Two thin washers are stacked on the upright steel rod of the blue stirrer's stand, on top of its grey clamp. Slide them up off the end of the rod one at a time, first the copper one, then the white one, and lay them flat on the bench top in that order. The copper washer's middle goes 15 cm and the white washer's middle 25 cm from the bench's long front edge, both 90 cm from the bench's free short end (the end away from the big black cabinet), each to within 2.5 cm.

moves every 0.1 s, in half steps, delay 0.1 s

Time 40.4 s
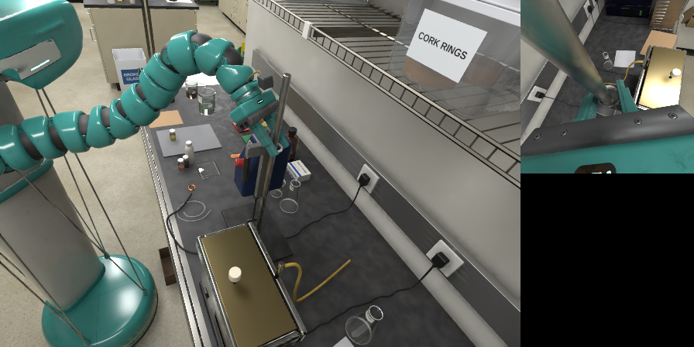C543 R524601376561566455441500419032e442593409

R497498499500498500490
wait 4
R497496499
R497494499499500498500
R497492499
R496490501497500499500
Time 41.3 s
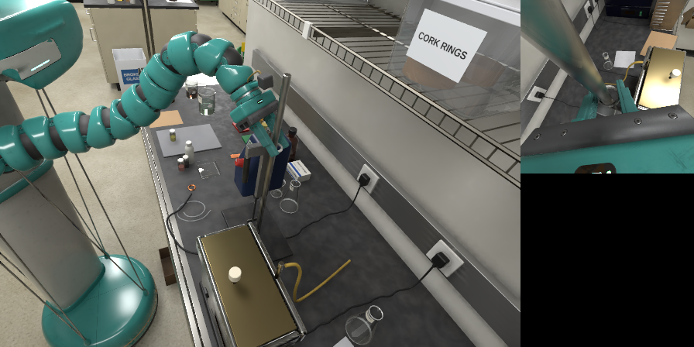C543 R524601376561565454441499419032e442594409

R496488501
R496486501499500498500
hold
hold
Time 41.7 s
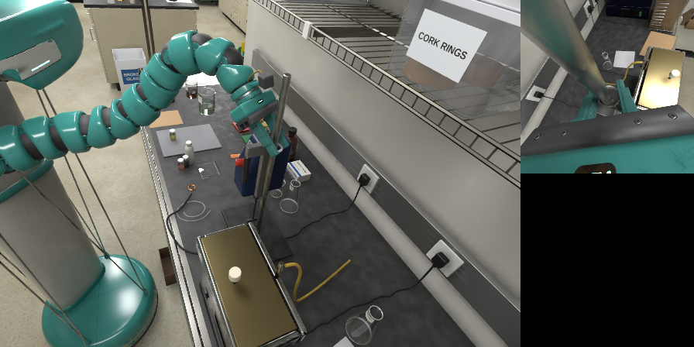C543 R524601376561565454441498419032e442594409

hold
hold
hold
hold
hold
hold
hold
hold
hold
hold
R496486501
hold
hold
hold
hold
hold
hold
hold
hold
hold
hold
hold
hold
hold
hold
hold
hold
R496486501
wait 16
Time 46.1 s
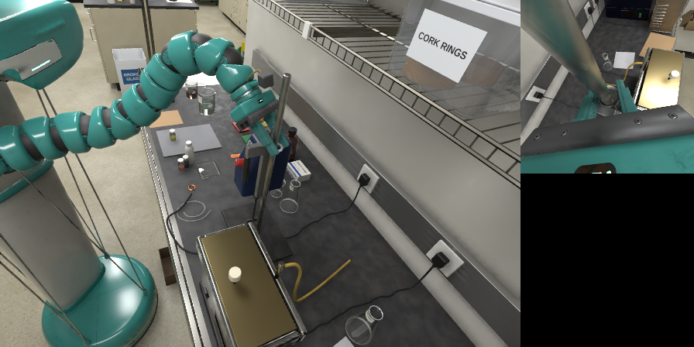C543 R524600376561565454441498419032e442594409

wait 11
R496486501
hold
hold
R496484501
hold
hold
hold
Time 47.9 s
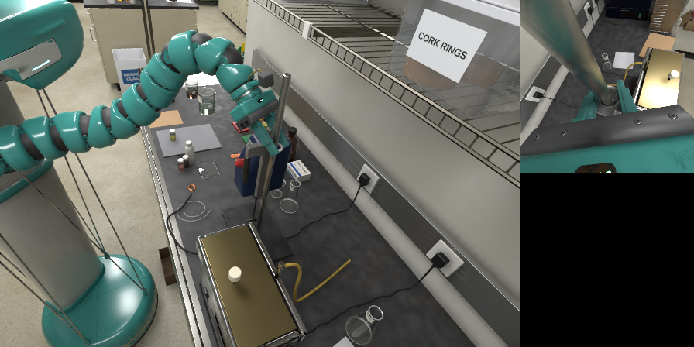C543 R524600376561565454441498419032e442593410

hold
hold
hold
hold
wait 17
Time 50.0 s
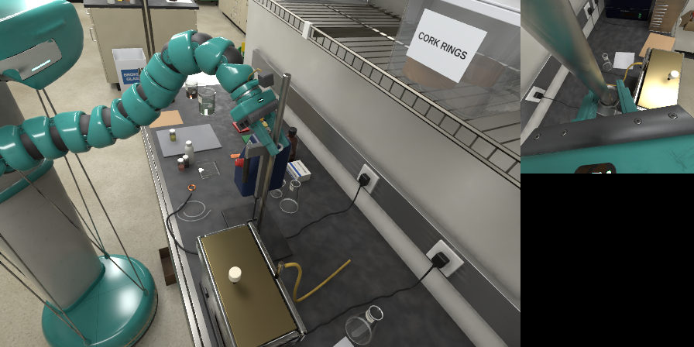C543 R524600376561565454441498419032e442593410

R496484501
hold
hold
hold
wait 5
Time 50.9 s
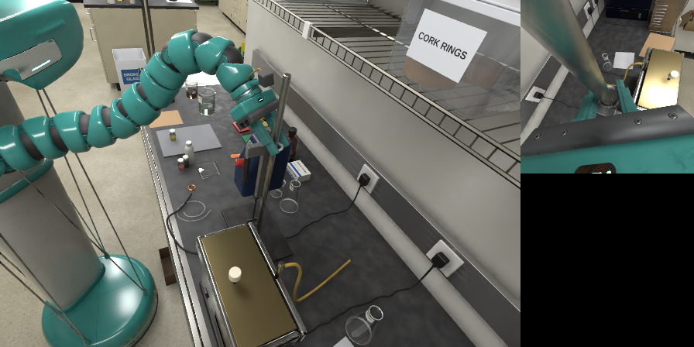C543 R524600376561565454441498419032e442593410

hold
hold
hold
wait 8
R496486501501500497518
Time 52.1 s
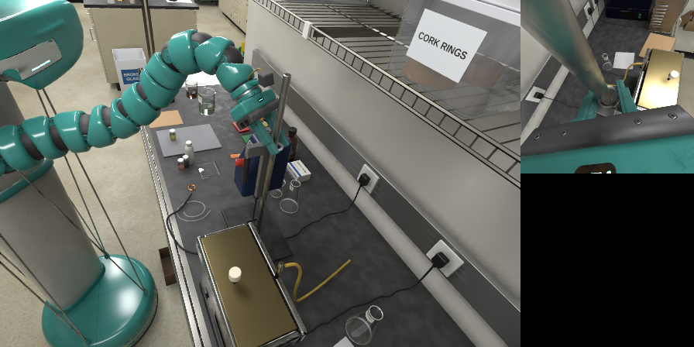C543 R524600376561565454441498419032e442593410

hold
hold
hold
R496492501
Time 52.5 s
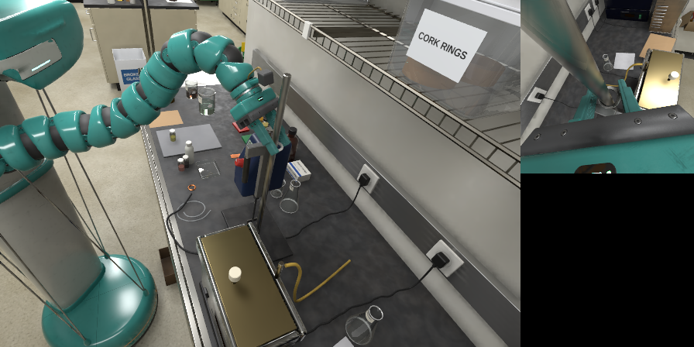C543 R524598376562564454441499419050e442592410

hold
hold
hold
hold
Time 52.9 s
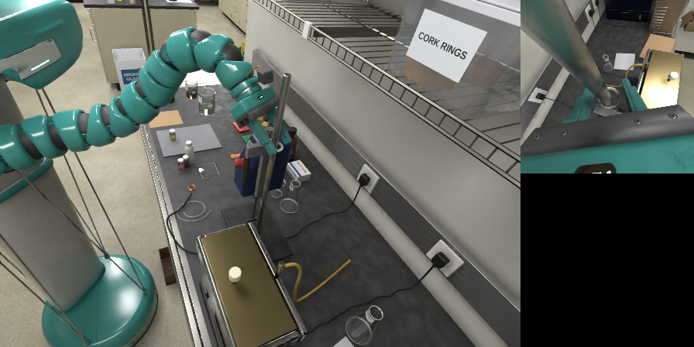C543 R524598376561564454441499419050e442592409

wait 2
R493500504501500502492
R490504507504500502500
R495508503
R503510498
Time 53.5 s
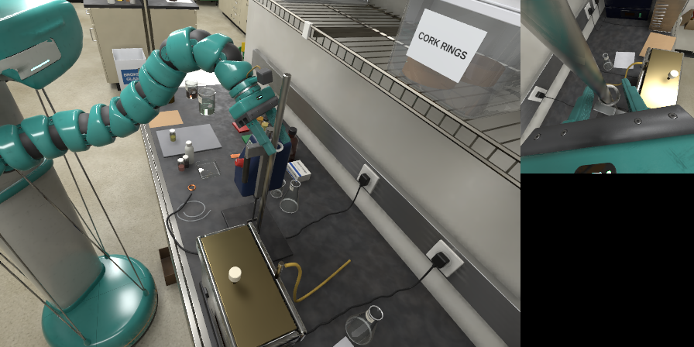C543 R523599377561565455441500419049e442593409

hold
R499500498
R496498501500500500460
R497498502500500500460
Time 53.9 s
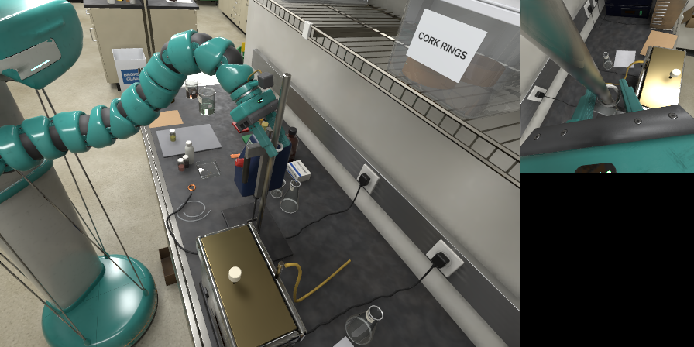C543 R524601377561566455441500420033e442593409

R498498501500500500490
R498498501500498500490
R498498501500498500490
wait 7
R499498503
hold
hold
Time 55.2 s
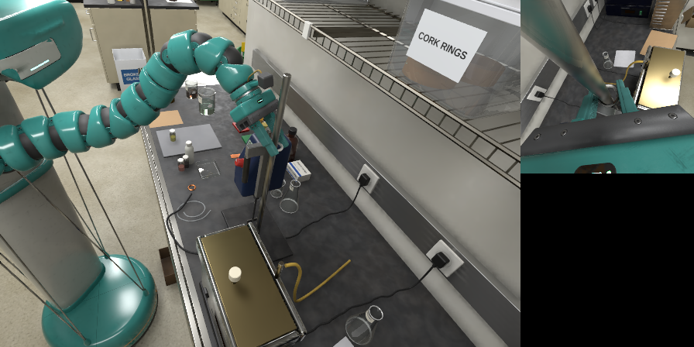C543 R524601377561566455441499419032e442593409

R499496503
R499494503499500498500
R499492503
R499490503
R499488503499500498500
R499486503
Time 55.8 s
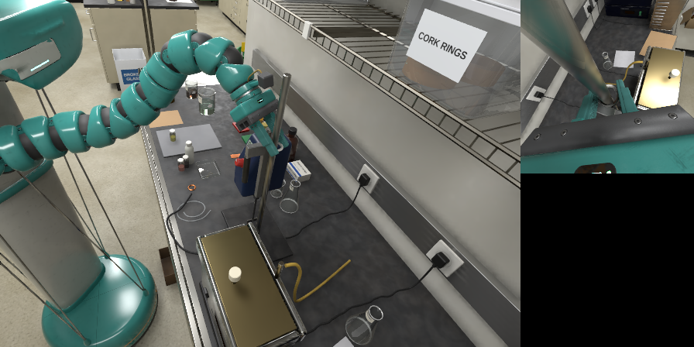C543 R524600377560565454441499420032e442593409

hold
hold
R499486503499498496500
hold
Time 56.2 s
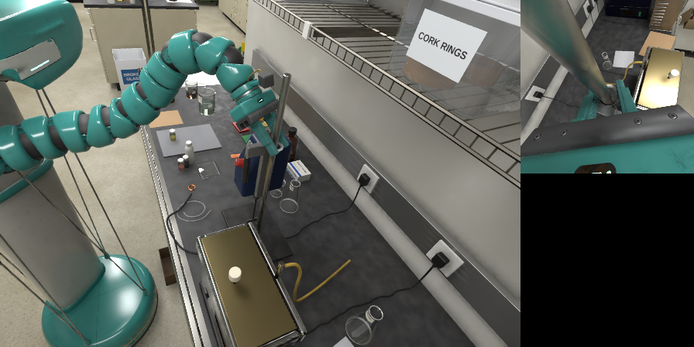C543 R524600377560565454441498419032e442593409

hold
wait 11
R499486503
hold
hold
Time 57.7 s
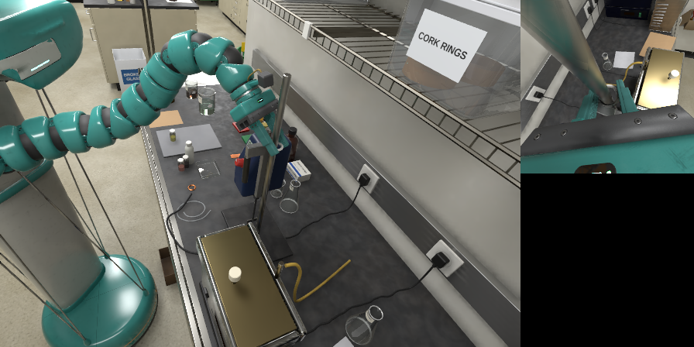C543 R524600377561565454441498419032e442593409

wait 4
R499486503501500497500
hold
hold
hold
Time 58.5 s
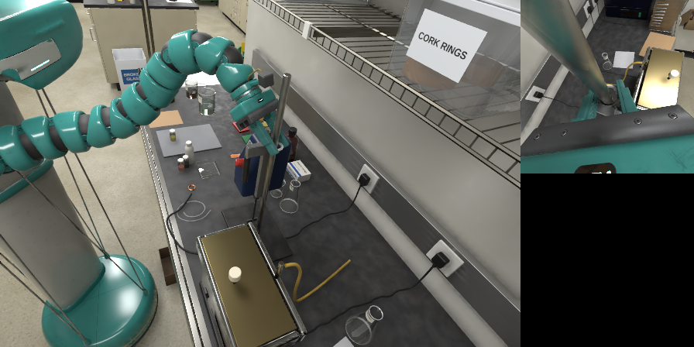C543 R524600377560565454441498419032e442593410

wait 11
R499486503
hold
hold
hold
hold
hold
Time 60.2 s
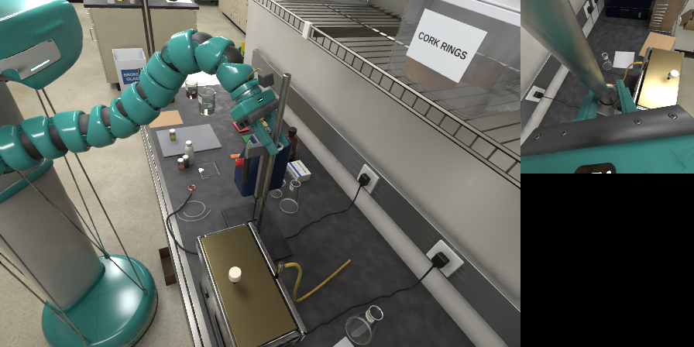C543 R524600377560565454441498419032e442593410

hold
hold
R499486503501500497518
hold
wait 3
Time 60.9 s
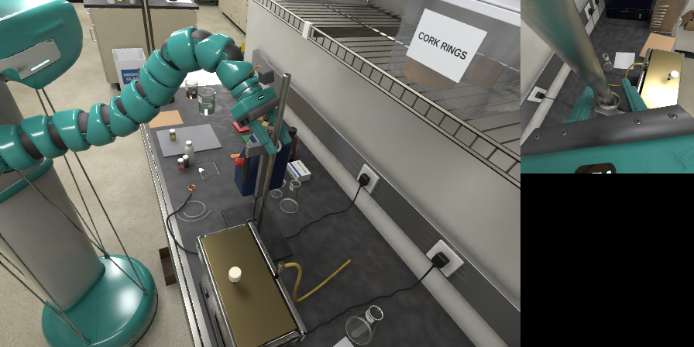C543 R524599377561565454441499419050e442592410

hold
hold
hold
R494498499
hold
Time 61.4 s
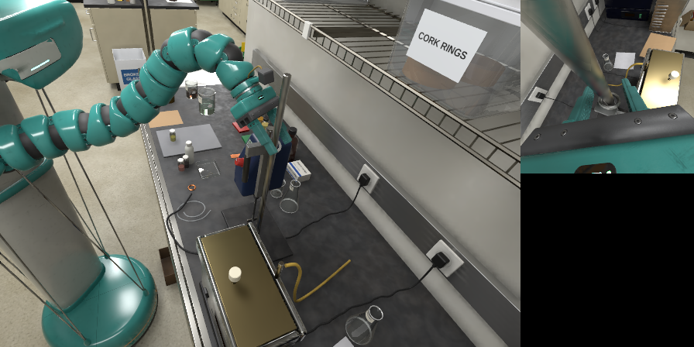C543 R524599377561565454441499419050e442592410

hold
hold
R496498501503500498500
R496498501509500496500
R496498501512502497500
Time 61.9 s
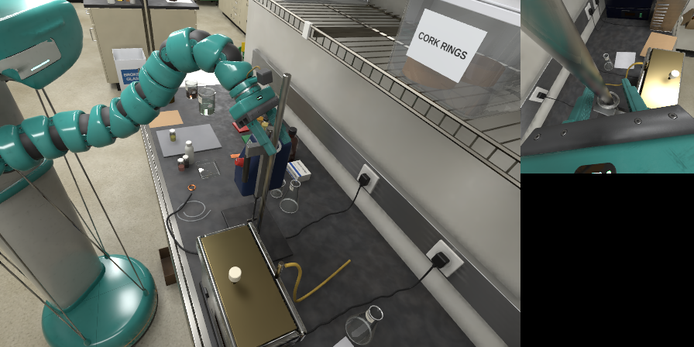C543 R523599377562565456441502419050e442593409

R496496501515504497500
R494496502517504496500
R494498502517502496497
R494498502517502496500
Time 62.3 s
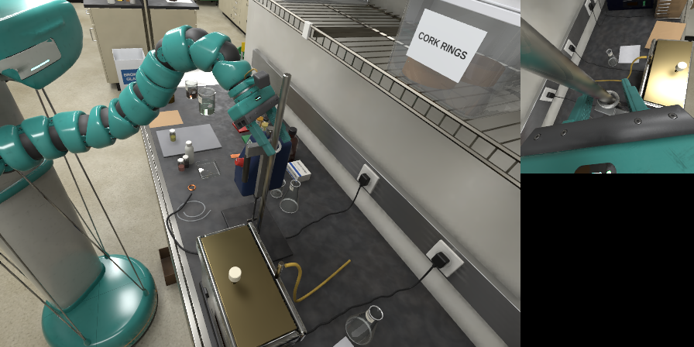C543 R523598377563568462439513422050e442591406

R494498502517502496500e494490487
R492498503517502496500
R490498507515502497500e491490494
R491500508511502498500
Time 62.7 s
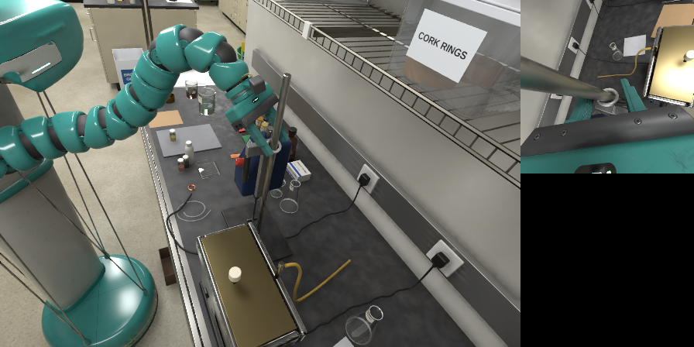C543 R522598377564571470438524425047e441590404

R491504508506502498500
hold
R498500501
R497500499500500500495
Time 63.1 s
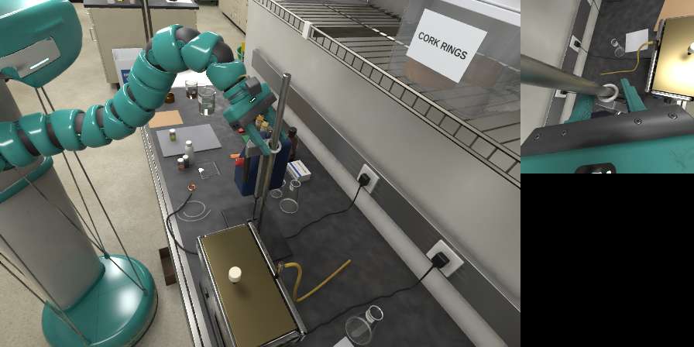C543 R521599378564571471438526426047e440591404

hold
hold
R498498501500500500495
hold
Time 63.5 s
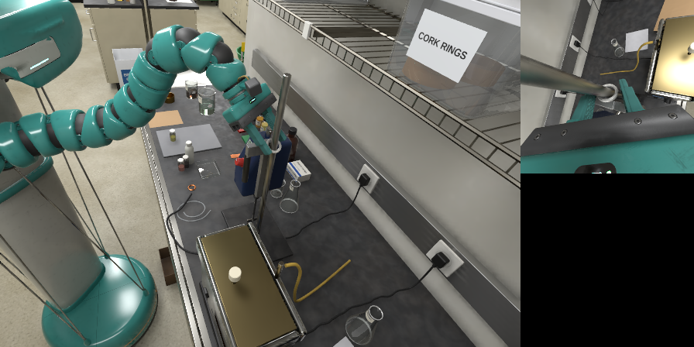C543 R521599378564571471438526426039e440591403

R498498501500500500495
hold
R496498501500500500495
hold
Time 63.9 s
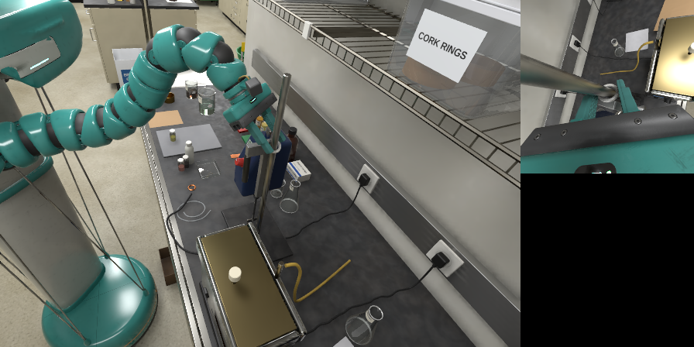C543 R521599379564571471438526426033e440591404

hold
R497498499
R497498499500500500495
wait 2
R497494499496500498500
R498490501492500495500
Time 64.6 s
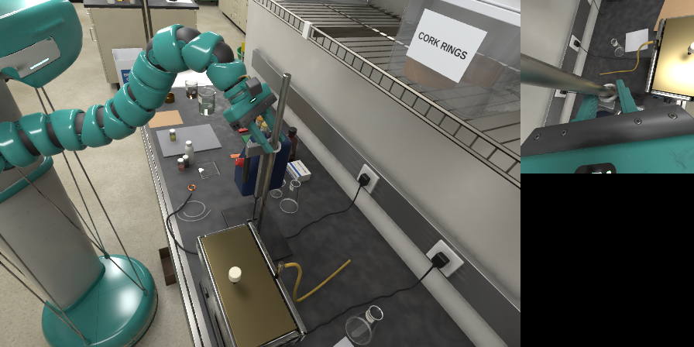C543 R521599379564571471438526426032e440591404

R498488501490500495500
R497488502490500495500
R497486502486500493500
R497482502482500490500
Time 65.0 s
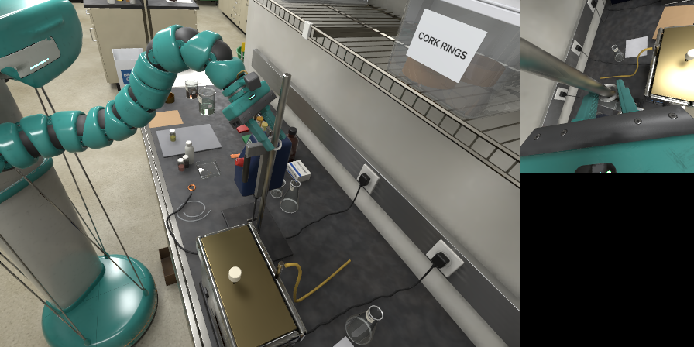C543 R521597378567566466439523424032e440594406

R497478502479500490500
R497476502475502488500
R498474501472502487500
R499474503472500487500
